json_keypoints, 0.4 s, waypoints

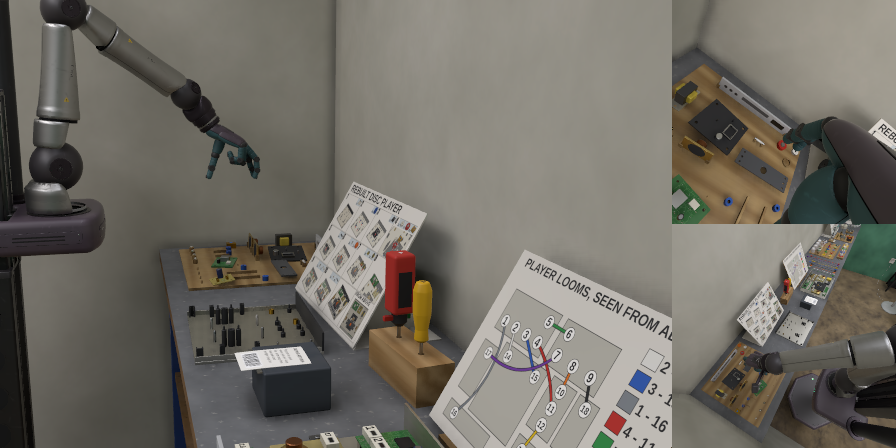R 479 145 1084, 0 0 -100, 100 0 0, 96, tips 15 -12 123, 23 105 124, 6 106 125, -10 40 67, -21 39 60. Base. Camera 227 -1802 1368, 26 94 -21, 96 -26 1
{"arm": {"points": [479.0, 145.0, 1203.7, 420.8, 144.7, 1083.8, 536.8, 144.7, 1083.6], "thumb": [15.1, -12.2, 123.0], "index": [23.2, 105.3, 124.4], "middle": [6.1, 106.2, 125.3], "ring": [-10.0, 40.1, 66.6], "little": [-21.0, 38.6, 59.9]}, "base": [0.0, 0.0, 0.000]}

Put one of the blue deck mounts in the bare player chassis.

{"arm": {"points": [445.4, 120.0, 1181.4, 402.0, 125.9, 1061.5, 488.0, 113.3, 1061.3], "thumb": [15.2, 6.7, 124.4], "index": [24.2, 84.3, 125.7], "middle": [6.1, 86.4, 125.3], "ring": [-10.1, 40.3, 66.5], "little": [-21.5, 39.3, 60.3]}, "base": [0.1, 0.0, 0.000]}
